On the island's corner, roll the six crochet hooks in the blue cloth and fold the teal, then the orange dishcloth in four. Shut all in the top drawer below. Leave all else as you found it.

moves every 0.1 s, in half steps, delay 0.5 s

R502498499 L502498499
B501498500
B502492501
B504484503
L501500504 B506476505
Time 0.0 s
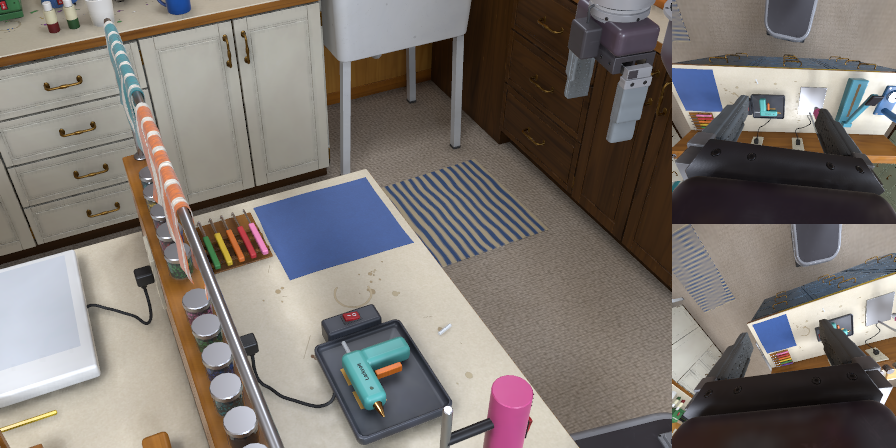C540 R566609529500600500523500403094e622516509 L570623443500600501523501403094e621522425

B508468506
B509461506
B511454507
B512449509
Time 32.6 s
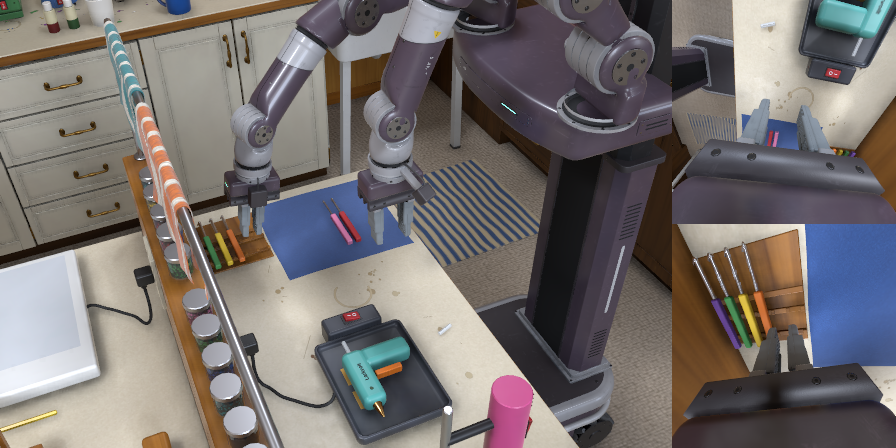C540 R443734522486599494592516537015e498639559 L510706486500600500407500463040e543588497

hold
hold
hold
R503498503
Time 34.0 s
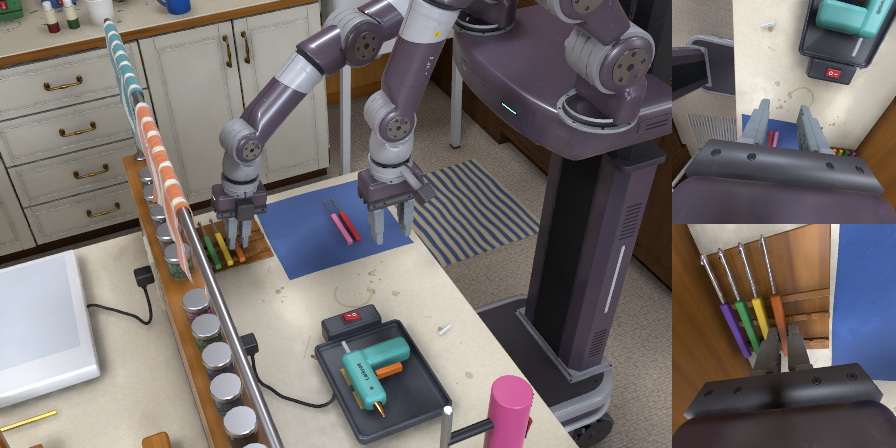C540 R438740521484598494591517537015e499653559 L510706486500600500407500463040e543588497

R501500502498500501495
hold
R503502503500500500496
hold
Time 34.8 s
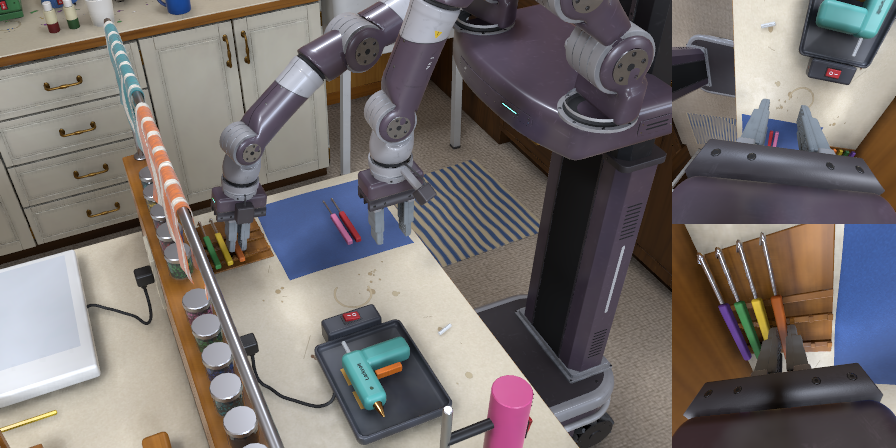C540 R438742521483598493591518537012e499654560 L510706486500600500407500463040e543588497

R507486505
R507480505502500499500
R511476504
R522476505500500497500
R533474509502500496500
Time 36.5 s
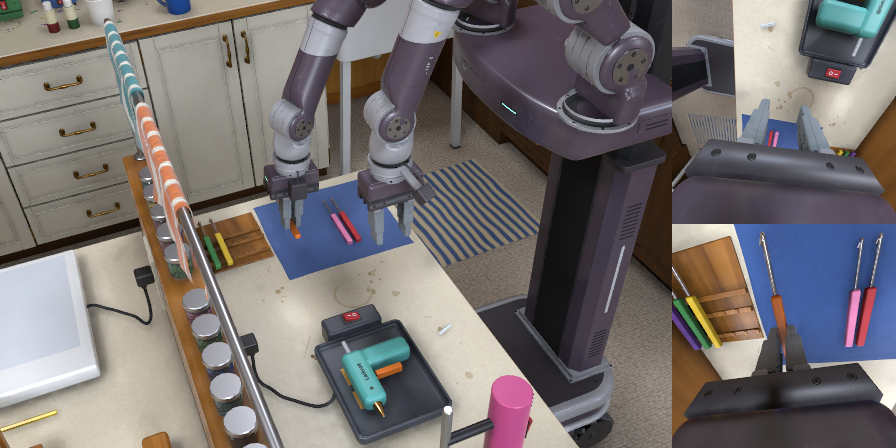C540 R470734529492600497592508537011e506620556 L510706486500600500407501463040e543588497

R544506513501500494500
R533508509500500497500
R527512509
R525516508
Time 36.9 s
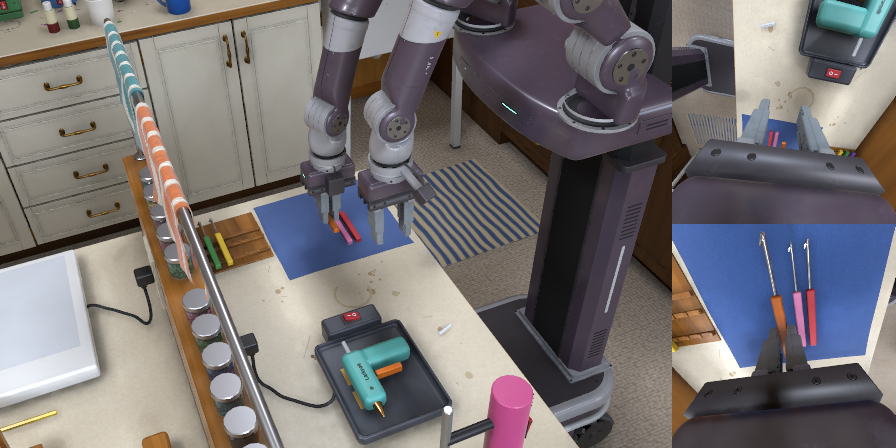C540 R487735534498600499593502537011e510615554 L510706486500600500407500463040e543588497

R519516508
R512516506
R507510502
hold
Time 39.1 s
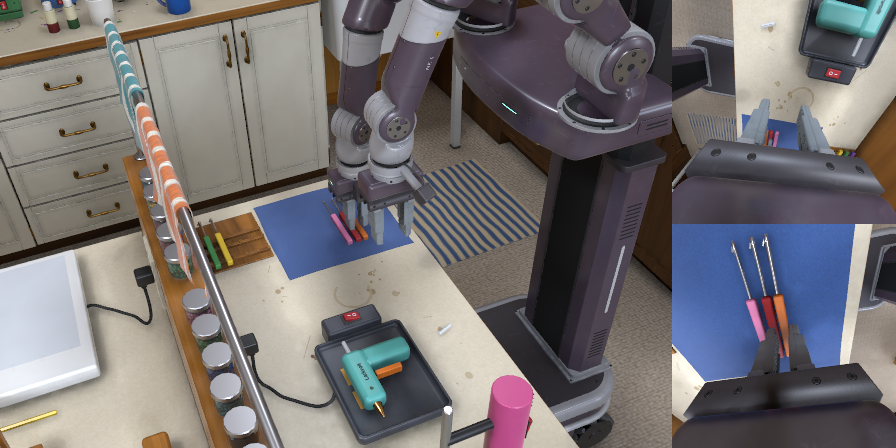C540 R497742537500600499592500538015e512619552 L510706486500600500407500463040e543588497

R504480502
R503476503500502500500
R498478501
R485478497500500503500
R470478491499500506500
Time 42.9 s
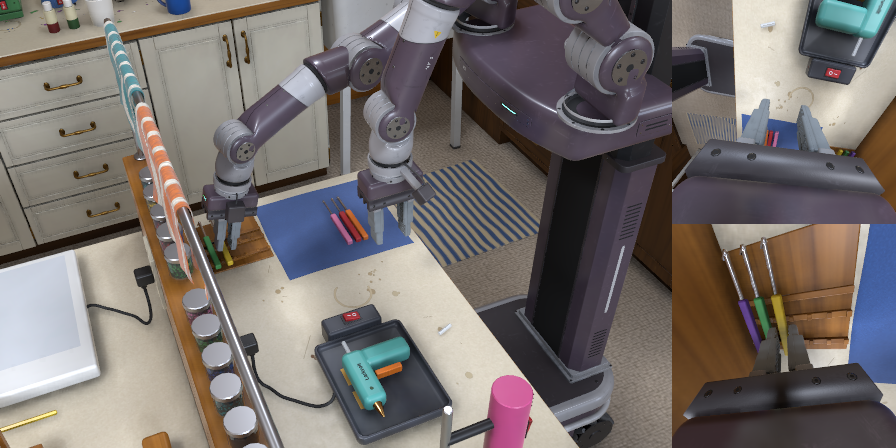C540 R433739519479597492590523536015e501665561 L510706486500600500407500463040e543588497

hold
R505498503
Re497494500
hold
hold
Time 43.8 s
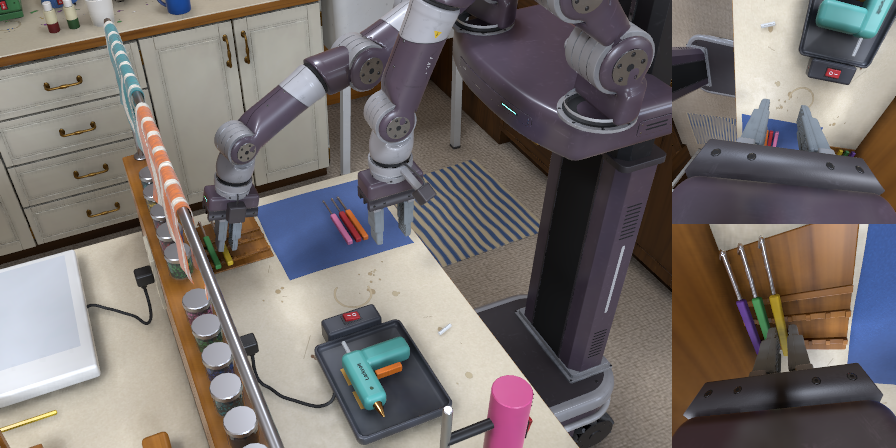C540 R433739519479597492590523536015e500664561 L510706486500600500407500463040e543588497

R501504502498500504500e495470497
R501504502498500504500e496478498
R501504502498500504500e499488498
R501504502498500504500
R503506503
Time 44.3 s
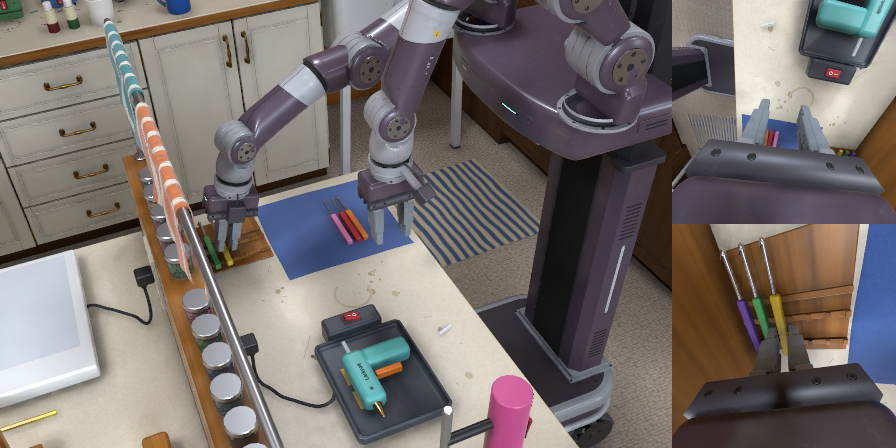C540 R433740519479597492590523536015e500661561 L510706486500600500407500463040e543588497

hold
R505498503
hold
hold
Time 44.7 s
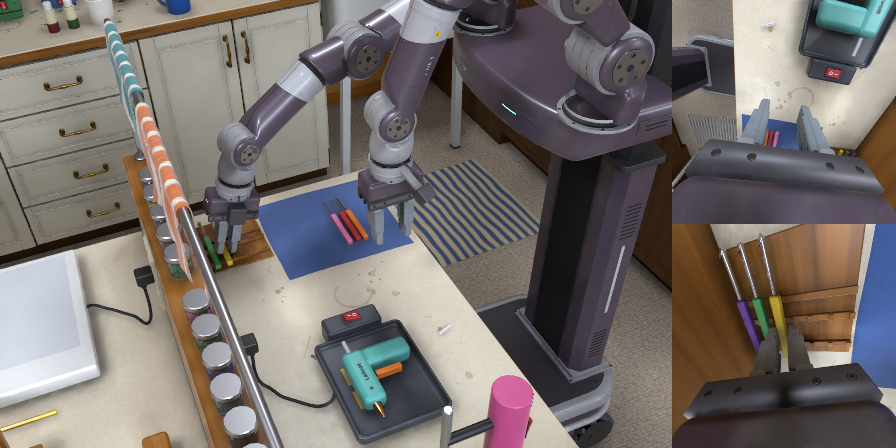C540 R432741519476596490590526536015e499657560 L510706486500600500407500463040e543588497

hold
hold
hold
hold
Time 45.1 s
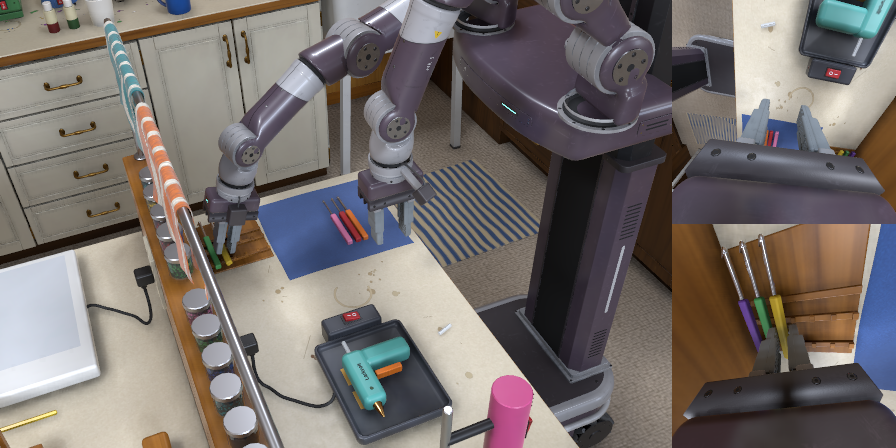C540 R432741519475596490589527536015e499656560 L510706486500600500407500463040e543588497

R508498504502500499504
R511498507
R507498505500498500500
hold
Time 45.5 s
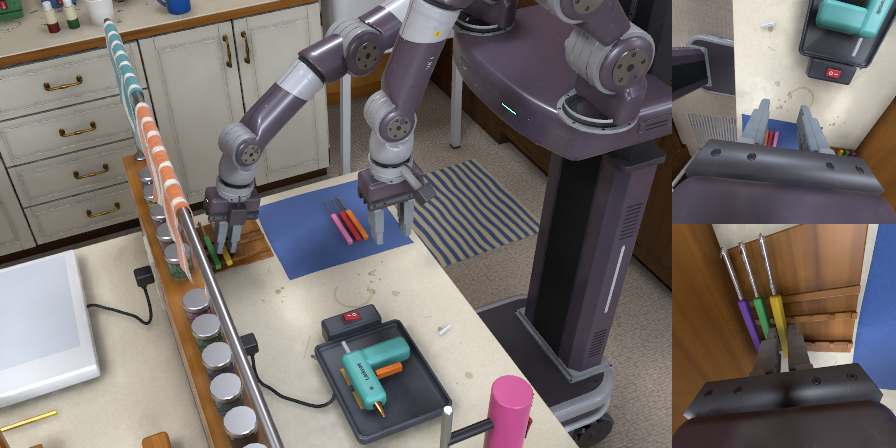C540 R432741519475596490589527536015e499656560 L510706486500600500407500463040e543588497

R504496502
hold
hold
hold
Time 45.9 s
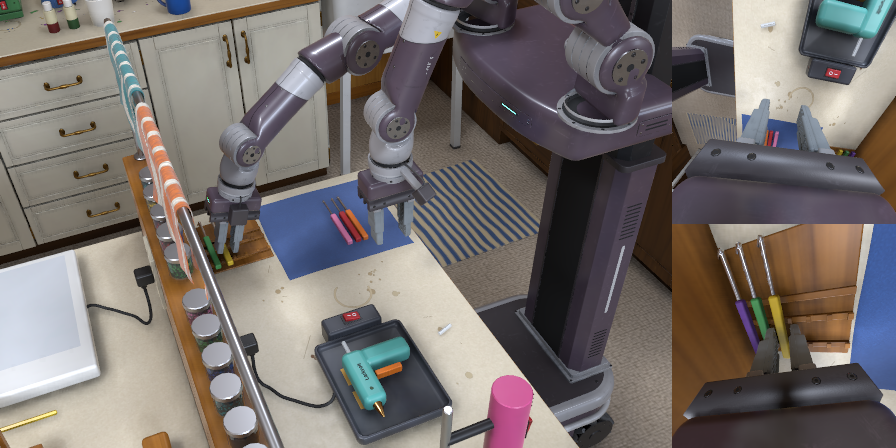C540 R433741519476597491589526536019e499654560 L510706486500600500407500463040e543588497

hold
hold
R504496502
hold
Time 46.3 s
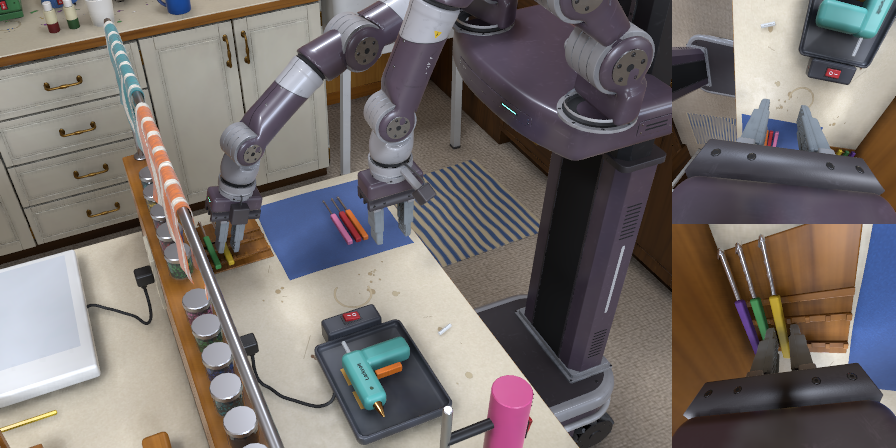C540 R433741519476596490589526537019e499654560 L510706486500600500407500463040e543588497

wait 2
R503498503
R503500503
R501502502498502501500
R501502502
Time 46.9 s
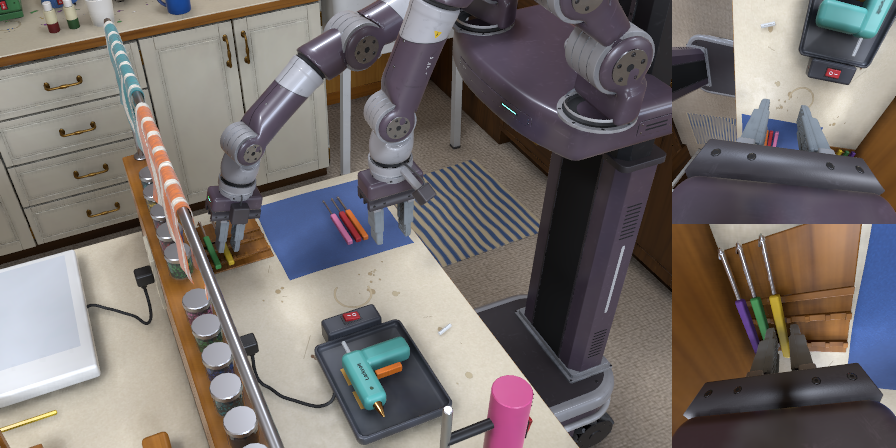C540 R433741519476596490589526537019e499653559 L510706486500600500407500463040e543588497

R501502502
R500502500
hold
R503498503
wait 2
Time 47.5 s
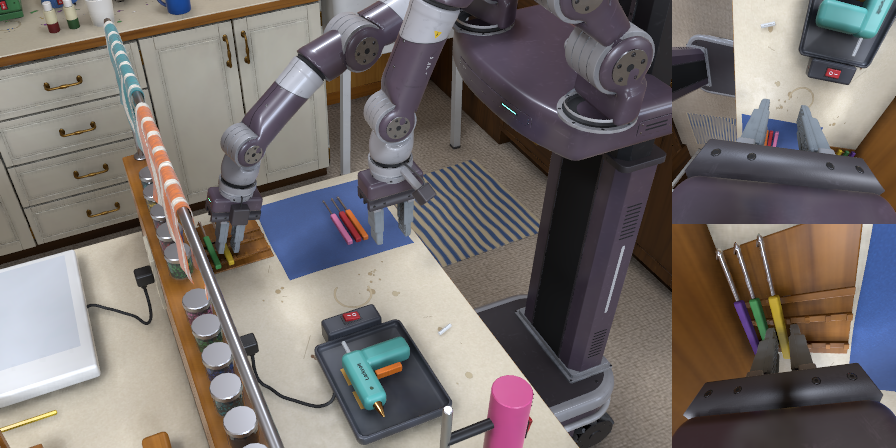C540 R433741519475596490589527536019e499654560 L510706486500600500407500463040e543588497

hold
hold
hold
R506498498
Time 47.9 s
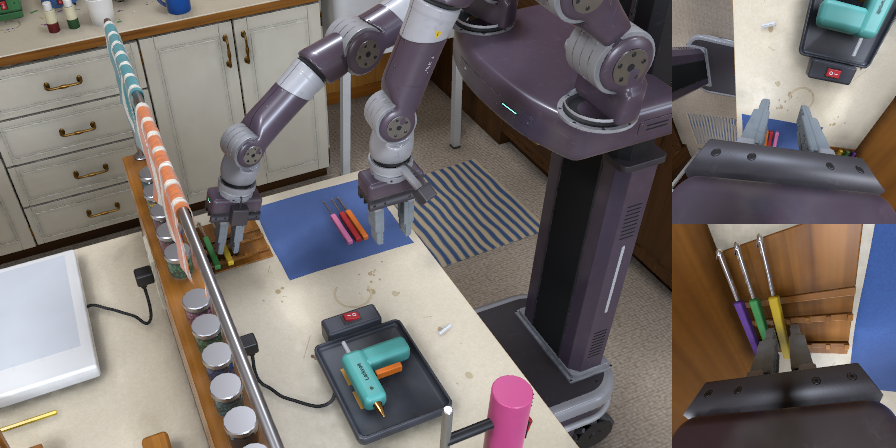C540 R433741519475596490589527536019e499655560 L510706486500600500407500463040e543588497

R506498495500498503500
hold
hold
hold
hold
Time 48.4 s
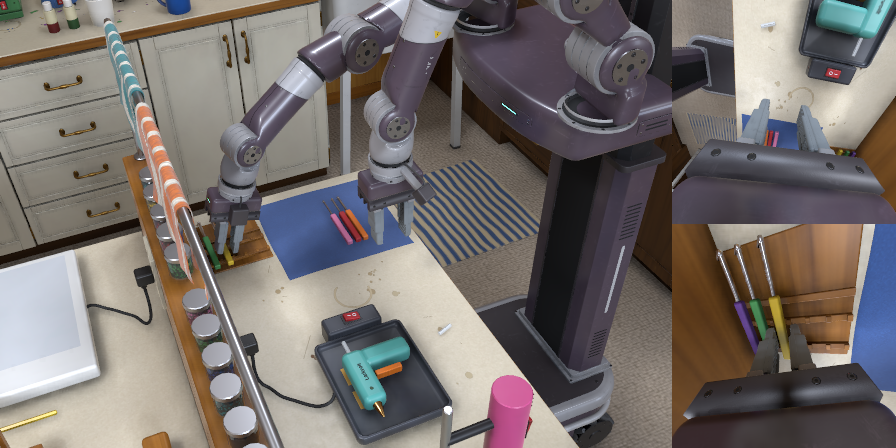C540 R433741519475596490589527536019e499655560 L510706486500600500407500463040e543588497

R503498503500502500500
R501500502
R501500502
R503500503499500498500
R503498503
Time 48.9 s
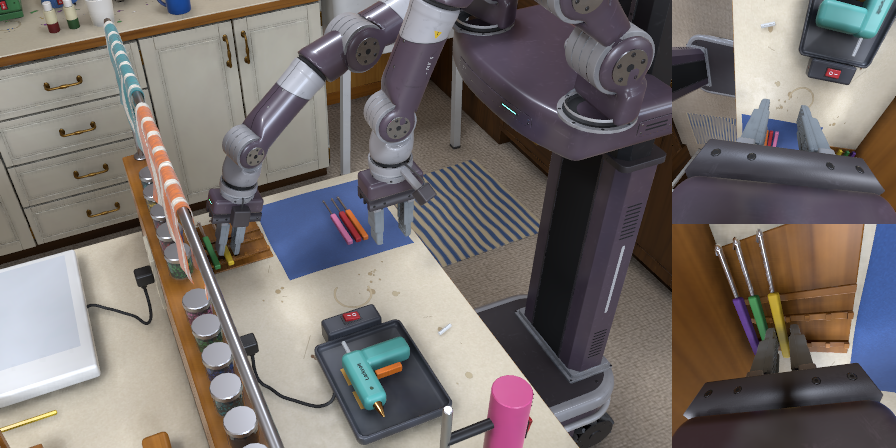C540 R433742518474596490589528537019e499654559 L510706486500600500407500463040e543588497

hold
hold
hold
R501496502501500502494
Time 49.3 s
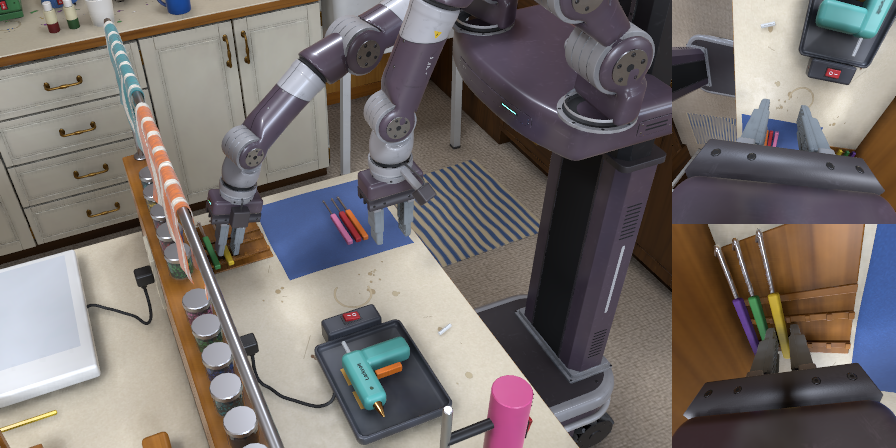C540 R433742518475596490589527536019e499655559 L510706486500600500407500463040e543588497

hold
R501498502501500502495
hold
hold
hold
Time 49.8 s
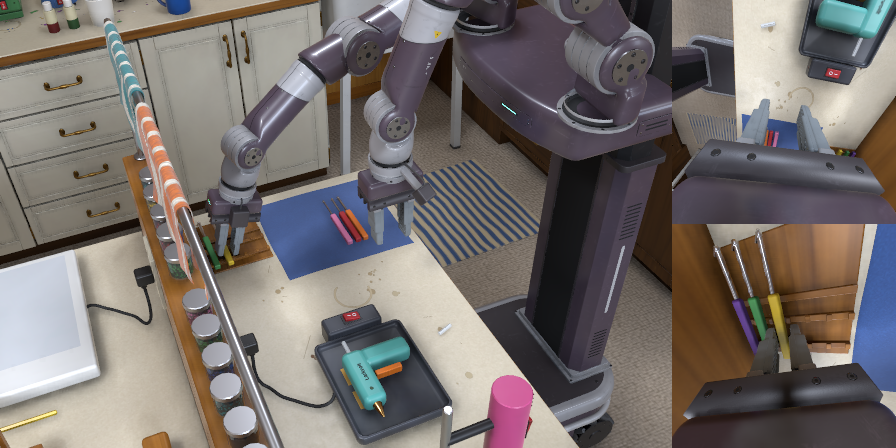C540 R433742518475596490589527536019e499656560 L510706486500600500407500463040e543588497

R504500502500500500496
hold
hold
R504492502
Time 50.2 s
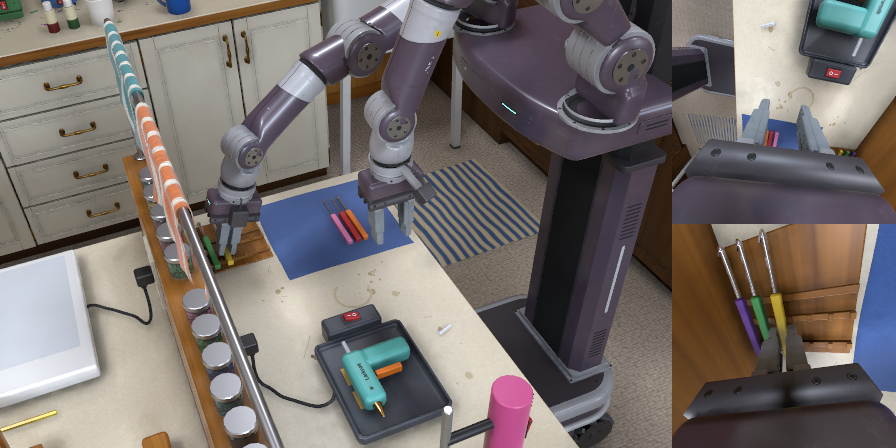C540 R433741518474596490589528536012e499656559 L510706486500600500407500463040e543588497

R505486503499500498500
R508478504
R513478507
R525474508502500496500
R537472511502500493500
R550474514502500490500
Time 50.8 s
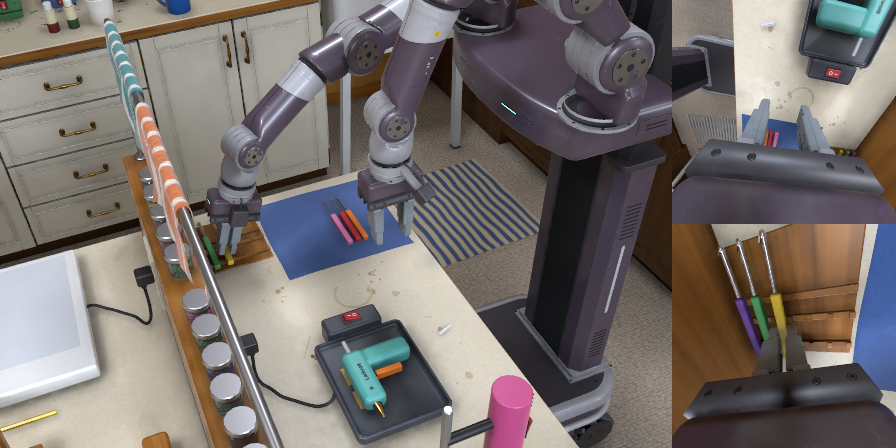C540 R433740518474596490589528536011e499654559 L510706486500600500407500463040e543588497

R561480518504500489500
R569490519504500489500
R575496520504500489500
R580500520506500488500
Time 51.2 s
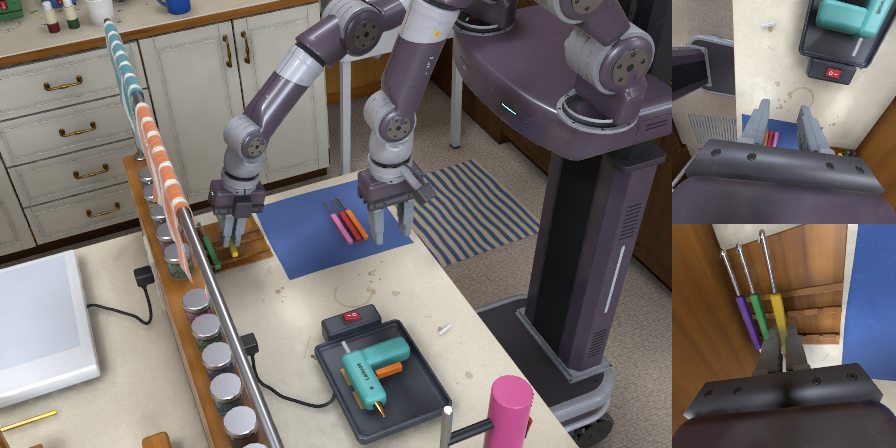C540 R437736520476597490590526536011e499642558 L510706486500600500407500463040e543588497

R586500521506500488500
R592500521504498489500
R592502521504498489500
R586504521506500488500
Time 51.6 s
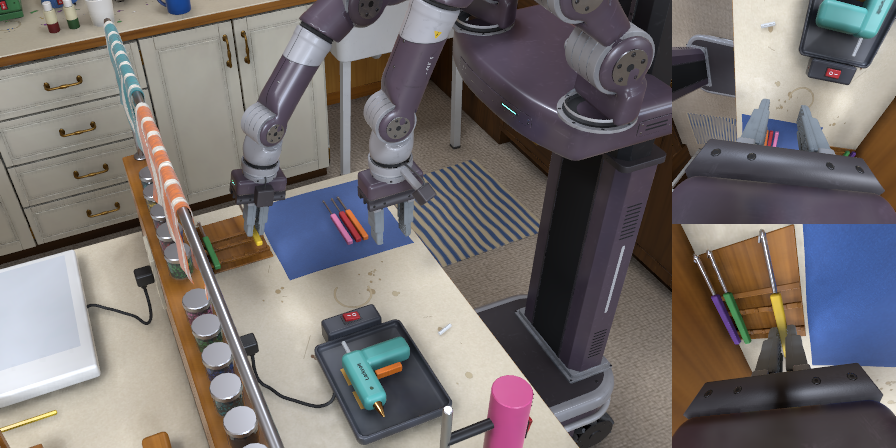C540 R449733523482598492591519536011e500631558 L510706486500600500407501463040e543588497

R579504519506500488500
R569504516504500486500
R557504513504500489500
R543506512502500493500
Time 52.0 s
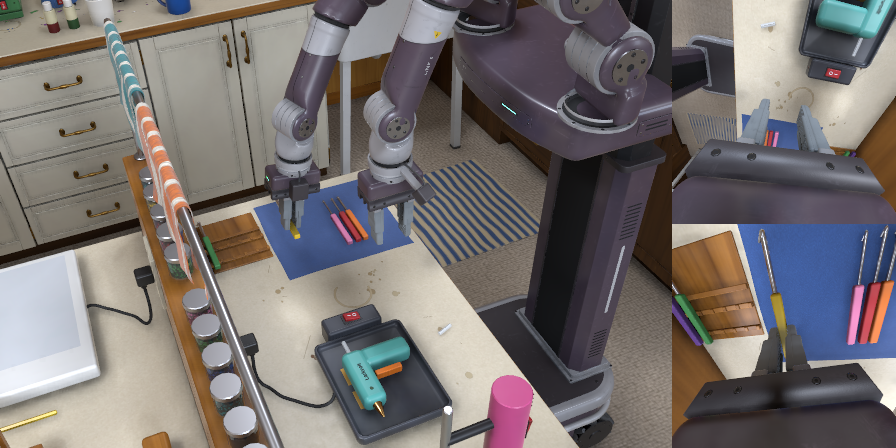C540 R470734528491599496592510538011e506620556 L510706486500600500407501463040e543588497

R532508511
R525512508
R521514507
R517516505
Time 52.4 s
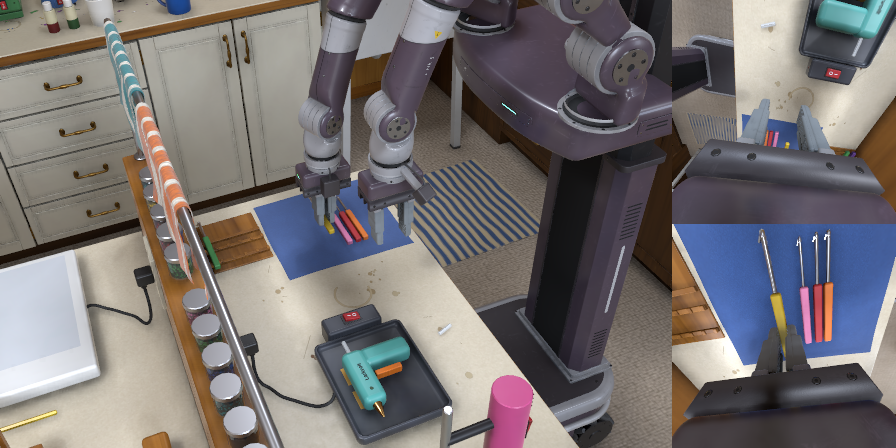C540 R483735531498600499593502537011e509617555 L510706486500600500407500463040e543588497

R512516503
R507510502
R503504503
hold
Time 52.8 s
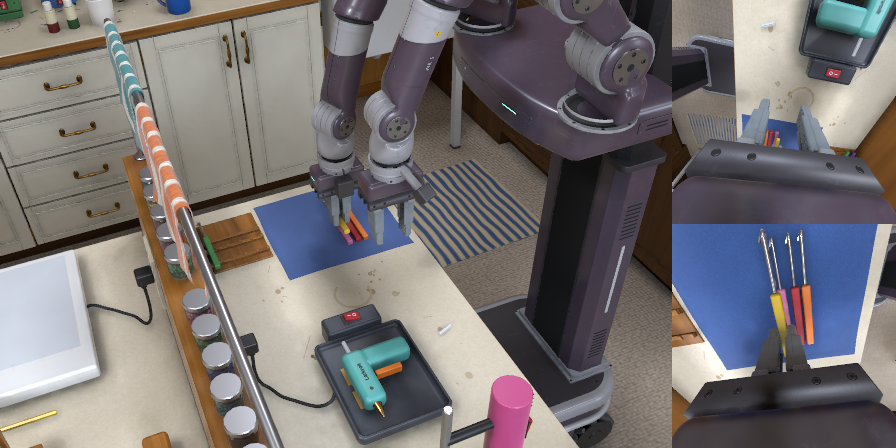C540 R490738533500600500593500538011e511617553 L510706486500600500407500463040e543588497

R501498502
hold
hold
hold
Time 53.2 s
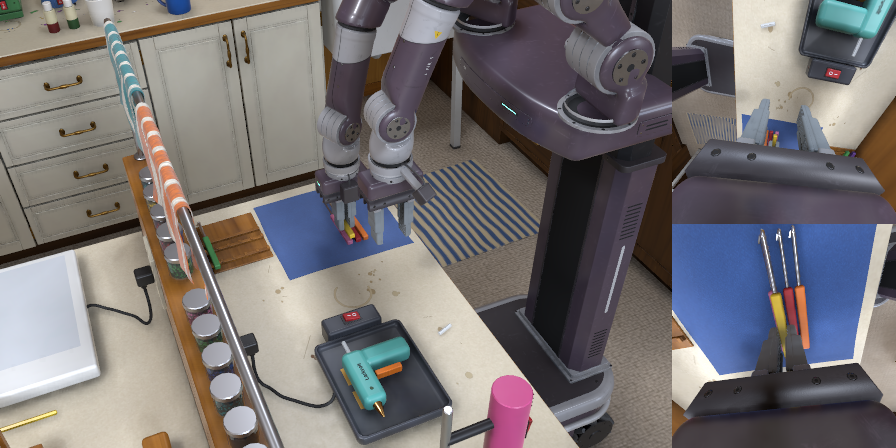C540 R491740533500600500593500538011e511619553 L510706486500600500407500463040e543588497

R500500500
hold
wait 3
R501502502
R501504502
